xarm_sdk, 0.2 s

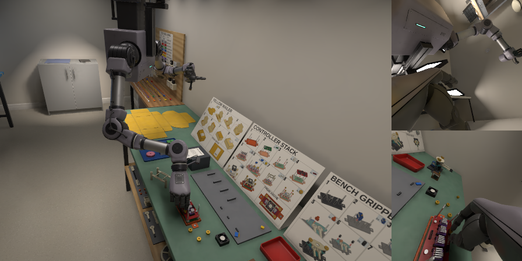R 435 -597 60, 4 -6 -100, 29 -95 6, 0, tips 15 35 124, 21 56 125, 5 43 74, -11 40 66, -27 38 59. L 359 106 416, 74 -64 18, 66 65 -39, 96, tips 15 12 123, 26 -105 124, 5 -106 125, -16 -106 122, -40 -102 103. Base. Camera 535 -1269 727, -10 89 -44, 99 15 7
right.set_servo_cartesian([434.7, -597.2, 59.6, 176.3, -1.0, 17.2])
right.set_gripper_position(0)
right.move_thumb(14.8, 35.3, 124.5)
right.move_index(21.3, 56.4, 125.5)
right.move_middle(5.0, 43.3, 74.1)
right.move_ring(-11.3, 40.2, 65.7)
right.move_little(-27.1, 37.7, 59.3)
left.set_servo_cartesian([358.7, 106.2, 416.3, -64.8, 64.5, -107.8])
left.set_gripper_position(850)
left.move_thumb(15.1, 12.0, 123.1)
left.move_index(25.9, -105.5, 124.4)
left.move_middle(5.0, -106.3, 125.3)
left.move_ring(-16.1, -106.3, 121.7)
left.move_little(-39.7, -102.1, 103.2)
base.move(0.0, 0.0, 0.0)

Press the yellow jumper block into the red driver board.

right.set_servo_cartesian([433.6, -592.6, 49.2, 176.6, -0.9, 16.7])
right.set_gripper_position(3)
right.move_thumb(14.7, 35.3, 124.4)
right.move_index(21.2, 57.8, 125.9)
right.move_middle(5.0, 43.4, 74.6)
right.move_ring(-11.3, 40.1, 66.3)
right.move_little(-27.0, 37.6, 59.8)
left.set_servo_cartesian([358.4, 107.1, 416.2, -64.9, 64.5, -107.9])
left.move_thumb(15.0, 12.0, 123.1)
left.move_index(25.9, -105.4, 124.4)
left.move_middle(5.0, -106.2, 125.3)
base.move(0.0, 0.1, 0.0)
